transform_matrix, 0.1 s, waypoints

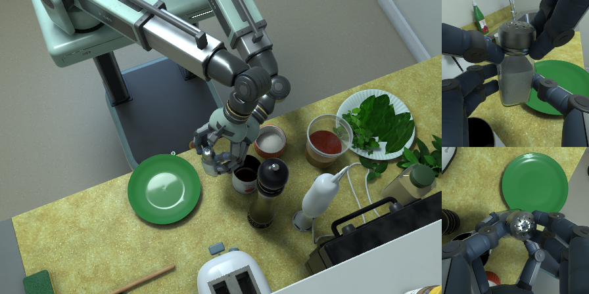R 581 -5 1099, 12 -44 -89, -84 -52 14, 22, tips 0 -17 143, 12 26 145, -12 19 145. L 586 -3 1054, 41 -88 -22, -90 -36 -24, 34, tips 0 25 145, 12 -26 147, -12 -26 147. Camera 985 -146 2187, -35 14 -93, 38 92 0
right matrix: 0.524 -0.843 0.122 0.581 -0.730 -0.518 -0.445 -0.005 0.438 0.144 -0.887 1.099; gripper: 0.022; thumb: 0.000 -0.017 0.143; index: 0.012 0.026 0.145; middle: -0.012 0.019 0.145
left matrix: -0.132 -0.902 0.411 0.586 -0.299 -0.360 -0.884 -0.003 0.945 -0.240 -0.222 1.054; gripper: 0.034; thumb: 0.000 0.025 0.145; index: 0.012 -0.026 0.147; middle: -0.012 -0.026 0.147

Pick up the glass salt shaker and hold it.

right matrix: 0.531 -0.838 0.123 0.581 -0.724 -0.525 -0.448 -0.006 0.440 0.149 -0.885 1.099; gripper: 0.010; thumb: 0.000 -0.019 0.143; middle: -0.012 0.020 0.145
left matrix: -0.130 -0.903 0.410 0.586 -0.296 -0.359 -0.885 -0.003 0.946 -0.236 -0.221 1.054; gripper: 0.018; thumb: 0.000 -0.007 0.129; index: 0.012 0.000 0.136; middle: -0.012 0.001 0.137
